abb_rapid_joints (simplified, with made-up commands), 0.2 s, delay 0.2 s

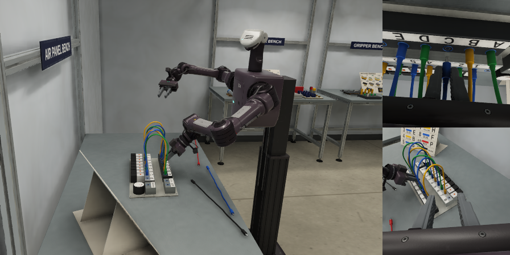R joints 108 95 -99 108 -46 41 -115, 498 -308 346, 44 76 -47, 87 -50 0, 33. L joints 63 33 -89 109 -57 -67 143, 516 62 87, 70 1 -72, -1 100 1, 12. Torso joints 772. Base. Camera 678 1581 742, -18 -94 -30, -98 17 5
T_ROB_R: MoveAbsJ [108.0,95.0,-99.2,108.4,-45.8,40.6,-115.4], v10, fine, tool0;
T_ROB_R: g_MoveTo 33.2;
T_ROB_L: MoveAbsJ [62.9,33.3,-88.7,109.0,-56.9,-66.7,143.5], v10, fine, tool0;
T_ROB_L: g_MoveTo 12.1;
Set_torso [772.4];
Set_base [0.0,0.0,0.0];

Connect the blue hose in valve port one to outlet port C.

T_ROB_R: MoveAbsJ [108.0,95.0,-99.2,108.3,-45.8,40.6,-115.4], v10, fine, tool0;
T_ROB_L: MoveAbsJ [63.1,33.5,-89.9,109.0,-55.3,-66.7,142.7], v30, fine, tool0;
T_ROB_L: g_MoveTo 0.0;
Set_base [0.0,0.1,0.0];
